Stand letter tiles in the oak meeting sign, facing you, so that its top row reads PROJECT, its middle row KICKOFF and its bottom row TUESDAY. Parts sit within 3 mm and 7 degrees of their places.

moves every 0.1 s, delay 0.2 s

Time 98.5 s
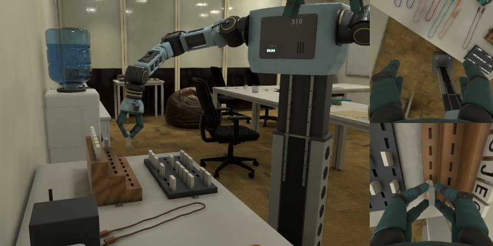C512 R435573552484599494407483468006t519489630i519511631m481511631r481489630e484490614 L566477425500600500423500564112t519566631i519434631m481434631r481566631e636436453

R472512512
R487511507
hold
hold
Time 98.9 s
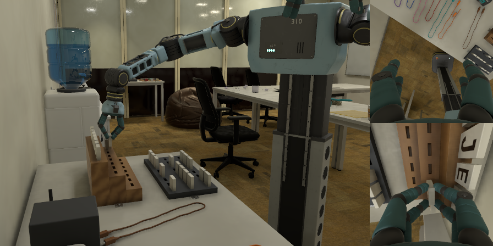C512 R423576556485599494407484468006t519489630i519511631m481511631r481489630e483494608 L566477425500600500423500564112t519566631i519434631m481434631r481566631e636436453

R501501501
hold
hold
hold
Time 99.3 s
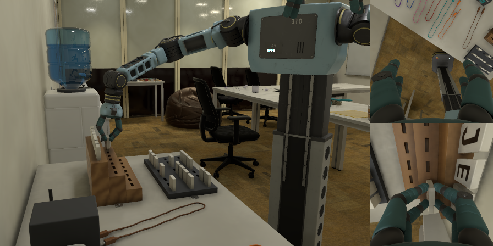C512 R422578556484599495407484468006t519489630i519511631m481511631r481489630e483495608 L566477425500600500423500564112t519566631i519434631m481434631r481566631e636436453

R502501500
R502502500499501501500
R502503500
R502503500
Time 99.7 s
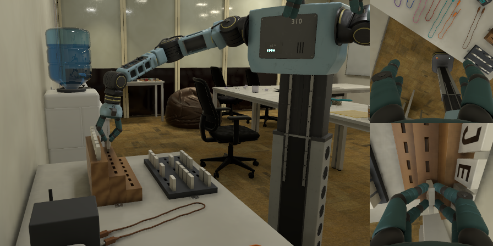C512 R422579556484599495407483468006t519489630i519511631m481511631r481489630e483495608 L566477425500600500423500564112t519566631i519434631m481434631r481566631e636436453

R502504500
R502506500
R501507501
R501508501
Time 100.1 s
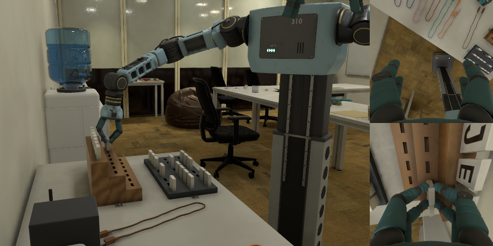C512 R422580556484598494407483469006t519489630i519511631m481511631r481489630e483496608 L566477425500600500423500564112t519566631i519434631m481434631r481566631e636436453

hold
R502503500
hold
hold
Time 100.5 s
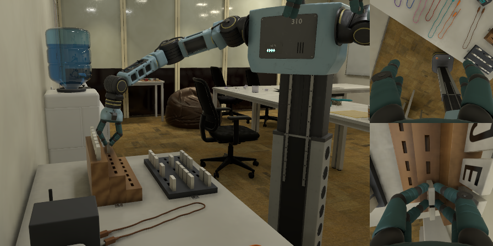C512 R422582556484598494407483469006t519489630i519511631m481511631r481489630e483497607 L566477425500600500423500564112t519566631i519434631m481434631r481566631e636436453

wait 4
R502498500
hold
hold
hold
Rt500510496i500484492m500484492r500516493
R502499501t500503499i500494498m500494498r500505498
R503498501t500499500i500501500m500501500r500499500
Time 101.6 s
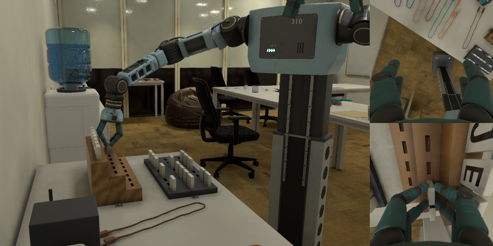C512 R423583556484598494407483469007t519488630i519511631m481512631r481489631e483497607 L566477425500600500423500564112t519566631i519434631m481434631r481566631e636436453

R503496501t500497500i500503500m500503500r500497500
R503488500t500496500i500504500m500504500r500496500
R503480501
R507475503i500503500m500503500
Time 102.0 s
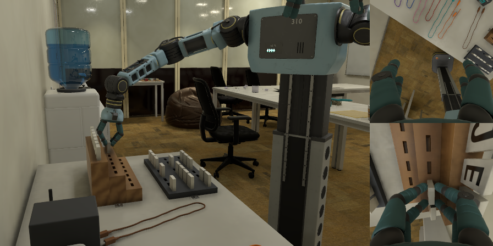C512 R423582556483598494407483469013t519485631i519514631m481514631r481486631e483496608 L566477425500600500423500564112t519566631i519434631m481434631r481566631e636436453

R513476506t500499500r500498500
R523483510t500499500i500502500
R532493515500500501500t500499500m500501500
R543505521r500499500
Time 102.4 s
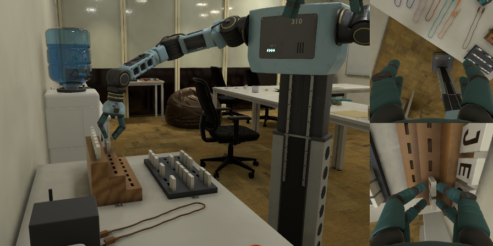C512 R426574558483598494407482469018t519483631i519517631m481517631r481483631e484491613 L566477425500600500423500564112t519566631i519434631m481434631r481566631e636436453

R551515525500500501500
R557524528499499501500
R559529529499499502500
R559533528
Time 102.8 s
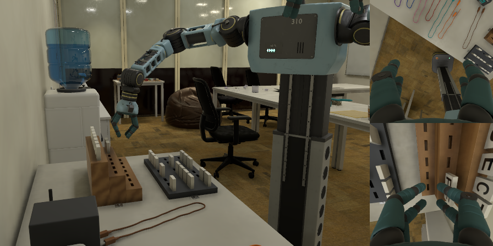C512 R440578565481598494407480469019t519482631i519518631m481518631r481482631e488482621 L566477425500600500423500564112t519566631i519434631m481434631r481566631e636436453

R557534527499500501500
R550532523499500501500
R541528519
R527521512
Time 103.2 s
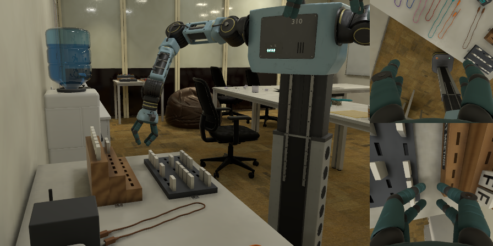C512 R458589574479597493408478469019t519482631i519518631m481518631r481482631e490478625 L566477425500600500423500564112t519566631i519434631m481434631r481566631e636436453

R515515506
R506509502
hold
hold
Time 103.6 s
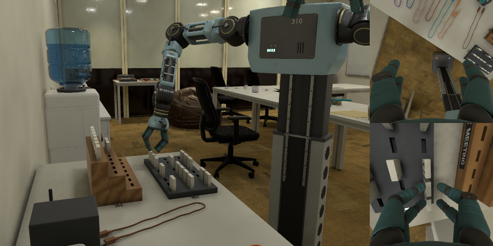C512 R465595577479597493408477469019t519482631i519518631m481518631r481482631e490480625 L566477425500600500423500564112t519566631i519434631m481434631r481566631e636436453

hold
hold
R501505501
R501511501
R501515501
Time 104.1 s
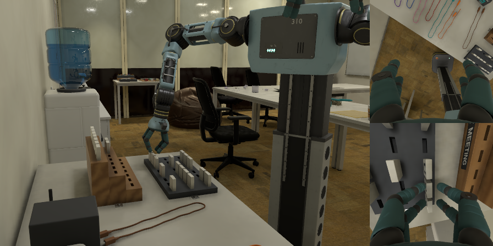C512 R465596577479597493408478469019t519482631i519518631m481518631r481482631e490481624 L566477425500600500423500564112t519566631i519434631m481434631r481566631e636436453

R501514500t500505500i500495500m500495500r500505500
R501511500
R502507500t500505500m500495500r500505500
Rt500505500i500495500m500495500r500505500
